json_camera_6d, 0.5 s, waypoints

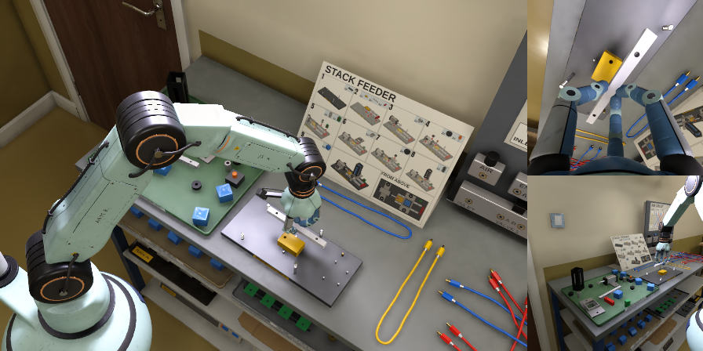R 85 118 1295, 0 60 80, 60 -64 48, 8, tips 0 -19 147, 6 6 145, -7 5 145. Base. Camera 2104, -1 -60 -80
{"arm": {"position": [0.085, 0.118, 1.295], "rotation": [-0.802, -0.479, 0.357, 0.598, -0.645, 0.476], "gripper": 0.008, "thumb": [0.000, -0.019, 0.147], "index": [0.006, 0.006, 0.145], "middle": [-0.007, 0.005, 0.145]}, "base": [0.000, 0.000, 0.000]}

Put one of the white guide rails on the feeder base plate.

{"arm": {"position": [0.136, 0.161, 1.312], "rotation": [-0.797, -0.478, 0.371, 0.604, -0.640, 0.475], "gripper": 0.000, "thumb": [0.000, -0.001, 0.138], "index": [0.005, -0.006, 0.140], "middle": [-0.005, -0.006, 0.141]}, "base": [0.000, 0.000, 0.000]}
